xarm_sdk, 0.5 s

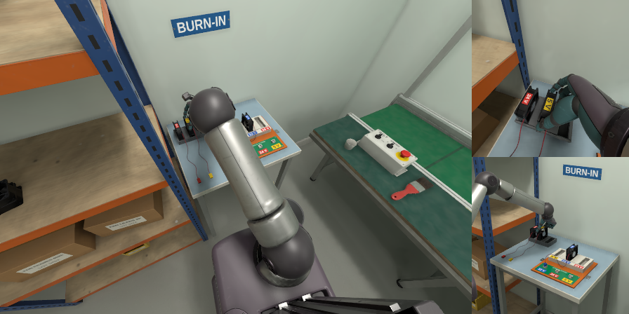R 724 188 92, -9 49 -87, 98 18 0, 54, tips 15 -3 126, 15 88 126, 7 44 68, -9 40 61, -21 40 55. Base. Camera 15 136 707, 57 -15 -81, -26 -97 0
arm.set_servo_cartesian([723.8, 187.8, 91.7, -180.0, -30.1, 100.2])
arm.set_gripper_position(479)
arm.move_thumb(14.7, -3.3, 125.5)
arm.move_index(14.7, 88.1, 125.7)
arm.move_middle(6.6, 43.6, 68.3)
arm.move_ring(-9.4, 40.0, 60.6)
arm.move_little(-20.8, 39.9, 55.1)
base.move(0.0, 0.0, 0.0)

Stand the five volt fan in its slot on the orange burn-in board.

arm.set_servo_cartesian([698.5, 115.3, 124.0, -179.9, -30.1, 100.2])
arm.set_gripper_position(348)
arm.move_thumb(15.1, 7.5, 127.5)
arm.move_index(15.4, 74.5, 125.7)
arm.move_middle(6.6, 43.7, 64.3)
arm.move_ring(-10.4, 40.9, 56.9)
arm.move_little(-21.0, 40.6, 52.5)
base.move(-0.1, -0.1, 0.0)
